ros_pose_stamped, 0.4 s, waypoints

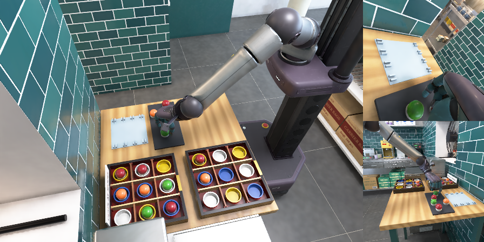R 646 201 53, 3 -3 -100, 67 -74 4, 31, tips 15 15 124, 15 78 125, 6 44 74, -10 40 66, -21 39 60. Base. Camera 659 815 831, -8 -64 -77, -99 13 0
pose: {position: {x: 0.6464, y: 0.2009, z: 0.0529}, orientation: {x: 0.934, y: 0.357, z: 0.008, w: 0.018}}
gripper: {position: 0.0307}
thumb: {thumb_x: 0.0149, thumb_y: 0.0154, thumb_z: 0.1243}
index: {index_x: 0.0151, index_y: 0.0784, index_z: 0.1252}
middle: {middle_x: 0.0065, middle_y: 0.0437, middle_z: 0.0742}
ring: {ring_x: -0.0099, ring_y: 0.0400, ring_z: 0.0663}
little: {little_x: -0.0215, little_y: 0.0390, little_z: 0.0597}
base: {forward: 0.0000, left: 0.0000, turn_left: 0.000}

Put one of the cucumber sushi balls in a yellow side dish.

pose: {position: {x: 0.6459, y: 0.2013, z: 0.0388}, orientation: {x: 0.934, y: 0.357, z: 0.008, w: 0.018}}
gripper: {position: 0.0165}
thumb: {thumb_x: 0.0150, thumb_y: 0.0236, thumb_z: 0.1244}
index: {index_x: 0.0151, index_y: 0.0708, index_z: 0.1254}
middle: {middle_x: 0.0065, middle_y: 0.0436, middle_z: 0.0739}
ring: {ring_x: -0.0100, ring_y: 0.0406, ring_z: 0.0661}
little: {little_x: -0.0215, little_y: 0.0390, little_z: 0.0587}
base: {forward: 0.0001, left: 0.0000, turn_left: 0.000}
